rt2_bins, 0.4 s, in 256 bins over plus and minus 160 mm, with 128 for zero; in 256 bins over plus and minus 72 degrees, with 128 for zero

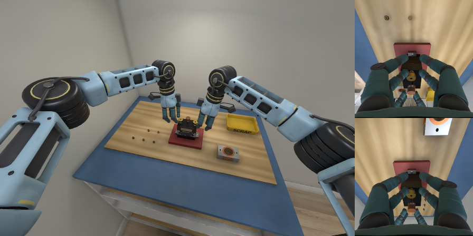R 557 -38 984, 1 16 -99, -100 9 0, 21, tips 19 -19 131, 19 19 131, -19 19 131, -19 -19 131. L 581 98 983, -2 -16 -99, 100 -9 -1, 21, tips 19 19 131, 19 -19 131, -19 -19 131, -19 19 131. Base. Camera 138 13 1385, 74 11 -67, 15 -99 0

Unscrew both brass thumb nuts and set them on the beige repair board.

0 127 141 128 128 128 128 206 128 128 128 128 128 128 128 128 128 128 128 128 129 116 128 128 128 128 206 128 128 128 128 128 128 128 128 128 128 128 128 128 128 128
